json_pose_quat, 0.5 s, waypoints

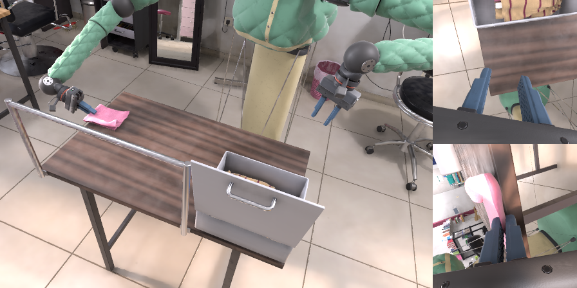R 750 -406 770, -26 89 -37, 10 -36 -93, 5. L 493 438 1071, 15 -14 -98, -9 -99 13, 36. Camera 1330 587 1653, -62 -38 -69, -60 80 10
{"right": {"position": [0.750, -0.406, 0.770], "rotation": [0.555, -0.820, -0.118, 0.080], "gripper": 0.005}, "left": {"position": [0.493, 0.438, 1.071], "rotation": [0.069, 0.994, -0.038, 0.077], "gripper": 0.036}}

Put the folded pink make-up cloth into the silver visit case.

{"right": {"position": [0.750, -0.407, 0.775], "rotation": [0.545, -0.826, -0.119, 0.078]}, "left": {"rotation": [0.075, 0.994, -0.037, 0.075]}}
